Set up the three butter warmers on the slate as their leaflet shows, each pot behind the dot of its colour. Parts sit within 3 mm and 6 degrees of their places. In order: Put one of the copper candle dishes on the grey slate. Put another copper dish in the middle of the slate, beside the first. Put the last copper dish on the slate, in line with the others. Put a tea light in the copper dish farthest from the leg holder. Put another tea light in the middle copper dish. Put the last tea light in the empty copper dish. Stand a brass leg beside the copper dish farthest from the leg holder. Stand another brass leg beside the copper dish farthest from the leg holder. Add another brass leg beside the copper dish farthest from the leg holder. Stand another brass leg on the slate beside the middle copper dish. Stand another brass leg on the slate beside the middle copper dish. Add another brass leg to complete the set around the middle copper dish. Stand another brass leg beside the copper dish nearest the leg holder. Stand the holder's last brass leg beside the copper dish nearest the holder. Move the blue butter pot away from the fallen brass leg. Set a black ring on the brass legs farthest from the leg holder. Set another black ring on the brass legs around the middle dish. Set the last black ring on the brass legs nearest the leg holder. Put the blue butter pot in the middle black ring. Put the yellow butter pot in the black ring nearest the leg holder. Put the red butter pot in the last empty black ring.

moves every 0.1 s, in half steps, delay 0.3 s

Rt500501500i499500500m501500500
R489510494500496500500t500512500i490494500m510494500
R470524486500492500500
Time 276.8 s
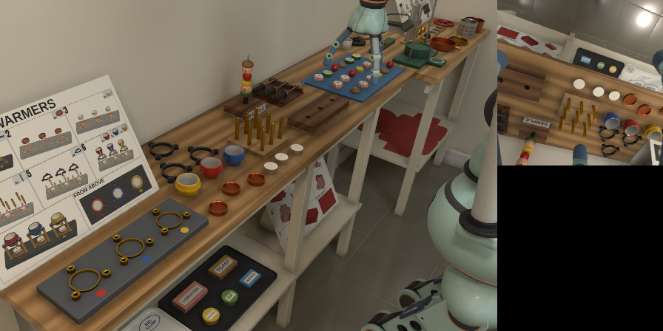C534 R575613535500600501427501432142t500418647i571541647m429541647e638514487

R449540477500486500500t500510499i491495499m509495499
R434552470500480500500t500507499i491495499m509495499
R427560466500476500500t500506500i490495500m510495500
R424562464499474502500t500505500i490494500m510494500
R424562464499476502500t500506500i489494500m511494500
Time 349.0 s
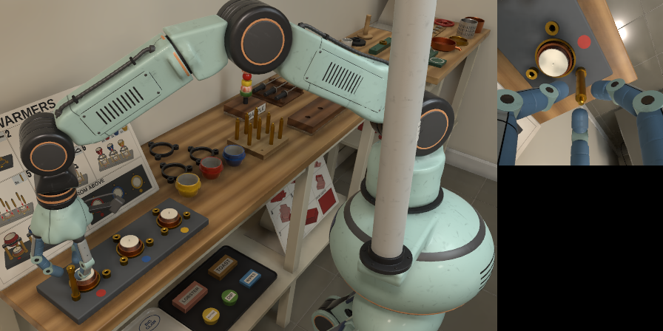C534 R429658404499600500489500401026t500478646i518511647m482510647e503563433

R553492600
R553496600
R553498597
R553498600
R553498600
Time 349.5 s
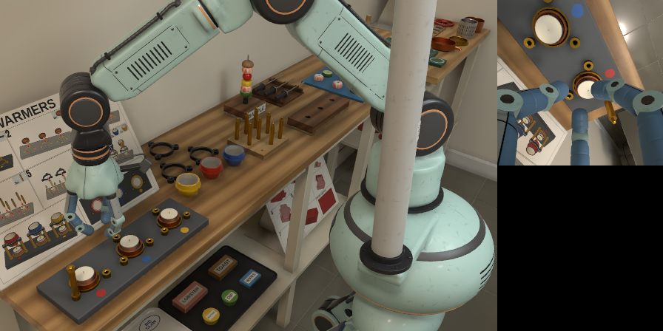C534 R440651424499600500489499401026t500478646i518511647m482510647e512546444

R553498600
R554498598
R554498598
R553496597
R551496599
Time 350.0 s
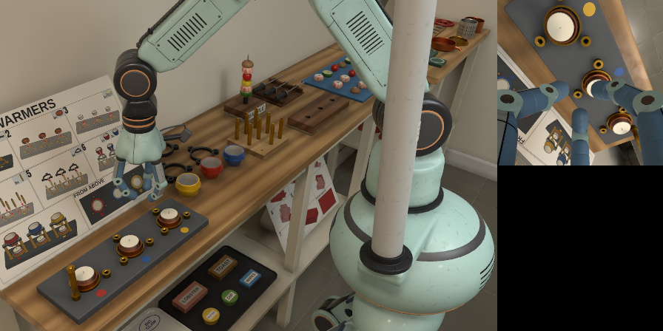C534 R456650451499600500489499401026t500478646i518511647m482510647e523535457

R553498600
R553498600
R553498597
R553498600501500498500
R553498600
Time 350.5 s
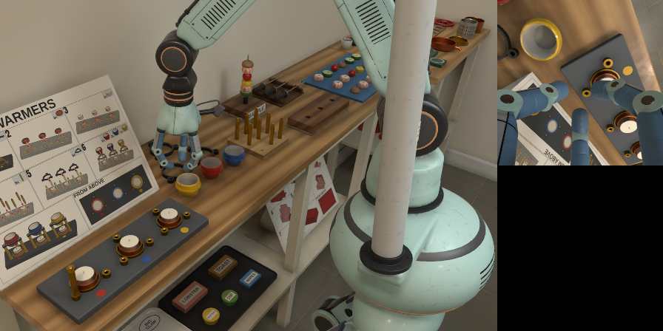C534 R471650477499600499489499401026t500478646i518511647m482510647e533528468

R553498600
R553498597
R553498600
R553498600
R553498600
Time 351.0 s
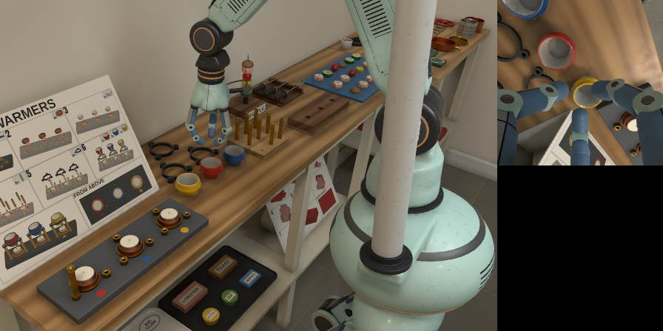C534 R486649504499600499489499401026t500478646i518511647m482510647e541525477

R553498600
R553500600
R550508594
R545516588
R530534558
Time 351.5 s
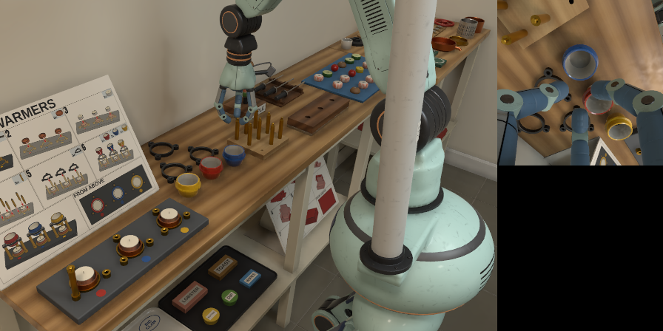C534 R501649531500600499489499401026t500478646i518511647m482510647e546526487

R514546527
R504534508
hold
R500502500
R500500500500500500500
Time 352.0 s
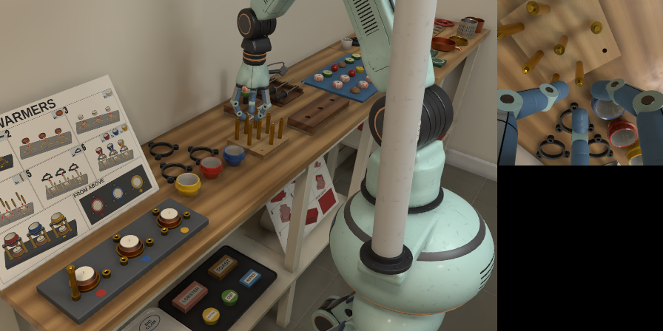C534 R510656546500600499489500401026t500478646i518511647m482510647e546531498

R500500500
R500502500
R501518498
R503536500
R503542500
R500538500
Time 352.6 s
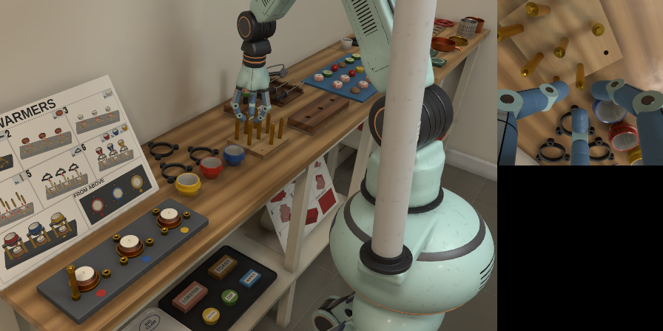C534 R510657547500600500489500401026t500478646i518511647m482510647e546532499

R500524500
hold
hold
hold
Rt500510501i495497500m505497500
